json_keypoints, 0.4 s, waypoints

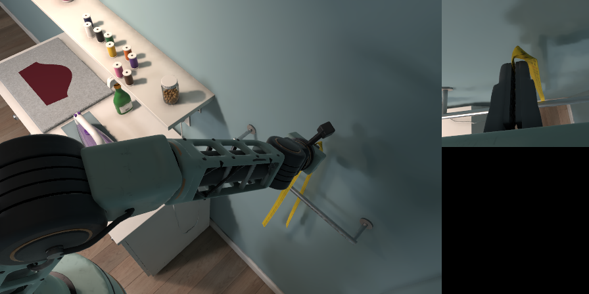R 384 -637 1418, 57 -57 -60, -70 -71 0, 2. Camera -29 -386 2039, 54 -3 -84, 2 -100 4
{"arm": {"points": [315.5, -569.1, 1489.5, 391.2, -629.2, 1417.5, 375.9, -644.7, 1417.6]}}

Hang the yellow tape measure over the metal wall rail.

{"arm": {"points": [311.6, -566.2, 1396.3, 388.0, -627.7, 1326.3, 373.9, -641.9, 1326.3]}}
